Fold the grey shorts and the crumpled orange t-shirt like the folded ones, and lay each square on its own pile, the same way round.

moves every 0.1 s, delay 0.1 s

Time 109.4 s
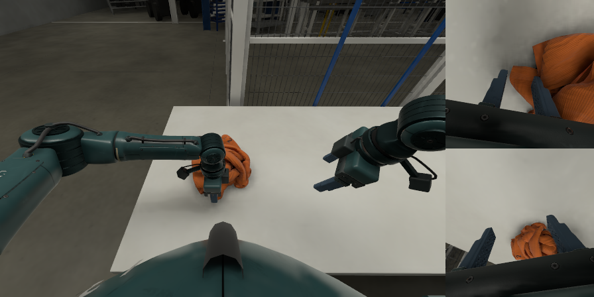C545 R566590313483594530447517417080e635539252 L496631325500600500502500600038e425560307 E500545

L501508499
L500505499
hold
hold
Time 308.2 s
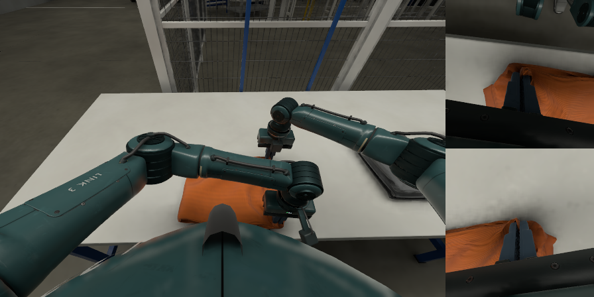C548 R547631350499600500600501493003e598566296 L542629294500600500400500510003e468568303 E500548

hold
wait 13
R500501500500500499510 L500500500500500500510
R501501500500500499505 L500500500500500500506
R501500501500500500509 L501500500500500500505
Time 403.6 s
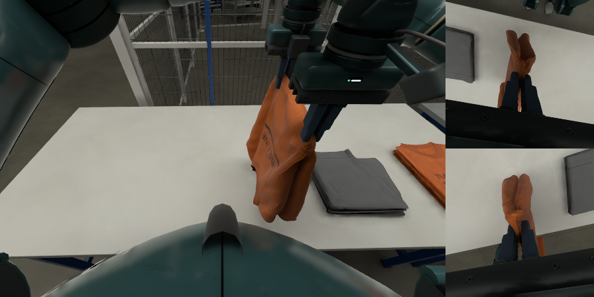C548 R542559353500600500600500498007e593524303 L541554302500600500400500502007e466504301 E500548

B500513500
B500511500
B500509500
B501508500
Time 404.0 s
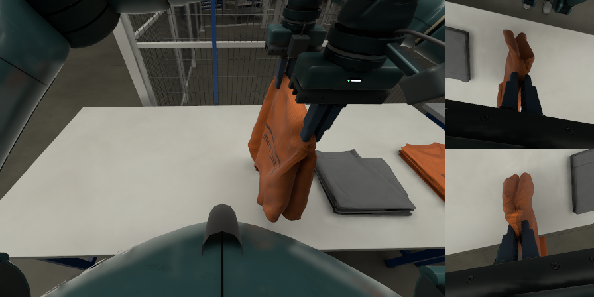C548 R542559353500600500600500498007e593524303 L541554302500600500400500502007e466504301 E500548

B501506500
B500505500
B500504500
hold
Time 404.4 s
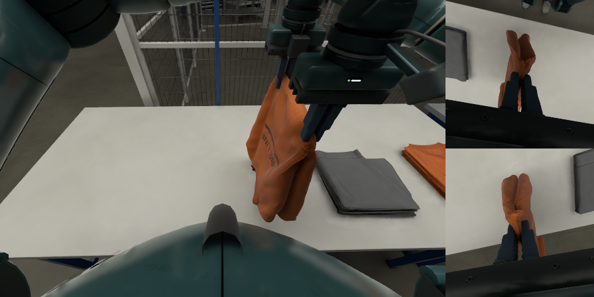C548 R542559353500600500600500498007e593524302 L541554302500600500400500502007e466504301 E500548

hold
hold
hold
hold
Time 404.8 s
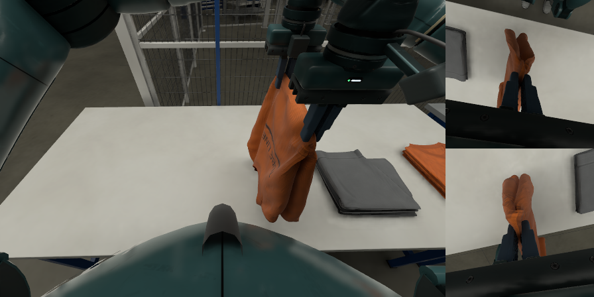C548 R542559353500600500600500498007e593524302 L541554302500600500400500502007e466504301 E500548

hold
hold
hold
hold
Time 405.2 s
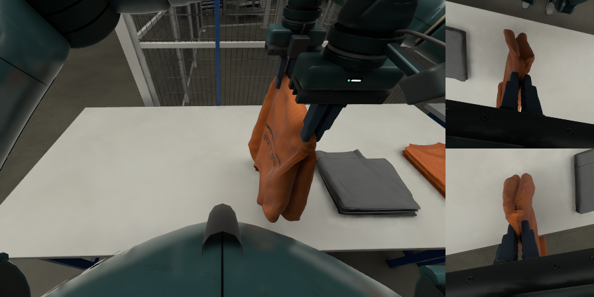C548 R542559353500600500600500498007e593524303 L541554302500600500400500502007e466504301 E500548

hold
hold
hold
hold
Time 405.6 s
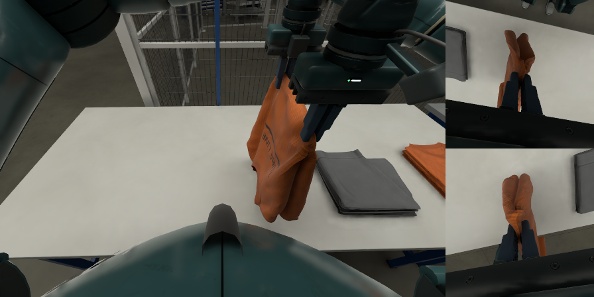C548 R542559353500600500600500498007e593524303 L541554302500600500400500502007e466504301 E500548

hold
hold
hold
hold
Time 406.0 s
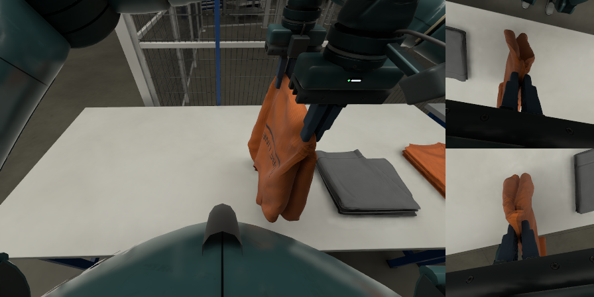C548 R542559353500600500600500498007e593524303 L541554302500600500400500502007e466504301 E500548

hold
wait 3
R500500500 L500500500
R500504500e500504500 L500504500e500504500
R500511500e500511500 L500511500e500511500
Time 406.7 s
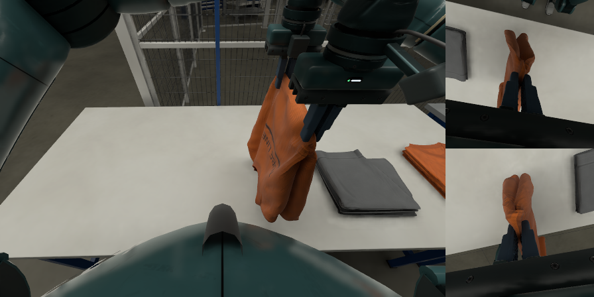C548 R542559353500600500600500498007e593524303 L541554302500600500400500502007e466504301 E500548

R500519500e500518500 L500519500e500518500
R500524500e501522500 L500524500e500522501
R500525500e501523500 L500524500e500522501
R500521500e500521500 L500521500e500521500
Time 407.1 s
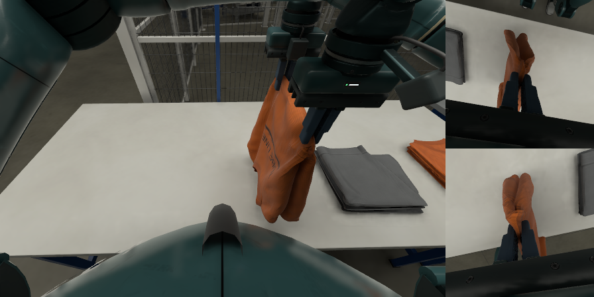C548 R542561353500600499600500498007e593524303 L541556302500600500400500502007e466504301 E500548

R500518500e499520500 L500518500e500520499
R500512500e499516500 L500513500e500517498
R500505500
hold
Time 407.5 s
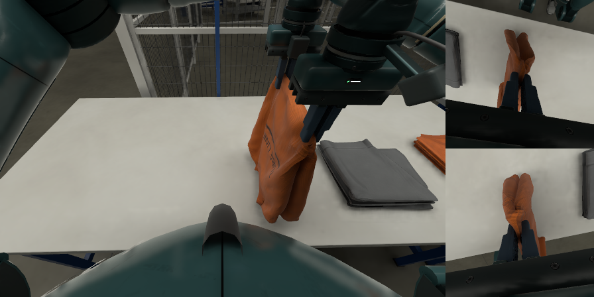C548 R542559353500600500600500498007e593525302 L541554302500600500400500502007e466504301 E500548

hold
hold
hold
hold
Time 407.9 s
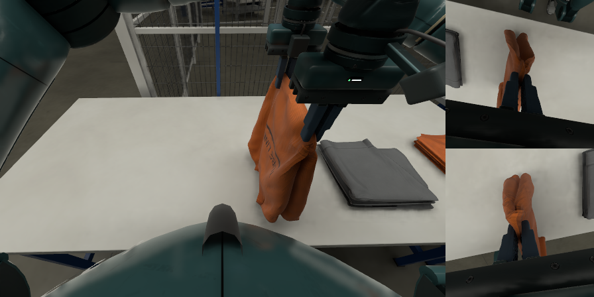C548 R542559353500600500600500498007e593524303 L541554302500600500400500502007e466504301 E500548

hold
hold
hold
hold
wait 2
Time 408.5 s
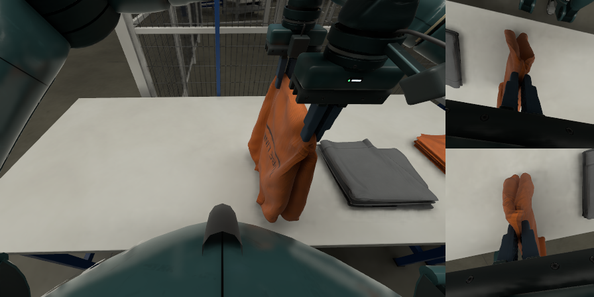C548 R542559353500600500600500498007e593524303 L541554302500600500400500502007e466504301 E500548

hold
R511500498500500497500e506495496 L510500498500500497500
R521501496500500495500e511489492 L520501496500500495500
R523501495500500494500e511491492 L522502495500500494500
R521503495500500493500e509493493 L519503496500500493500
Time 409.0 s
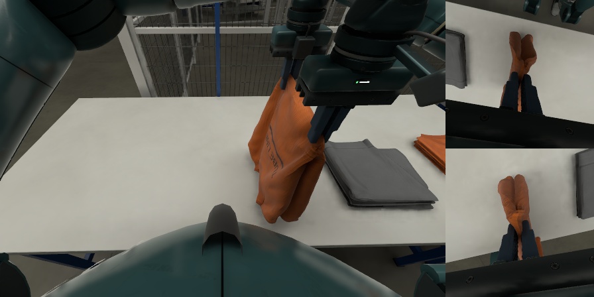C548 R547559353504600499600496498007e596522301 L545554301504600500400504502007e468505300 E500548

R517504496500500493500e506493495 L515503497500500493500
R513504497500500493500e503493496 L512504496500500493500
R509505498500500494500e500493498 L508505497500500493500
R504506498500500494500e498493499 L504506498500500494500
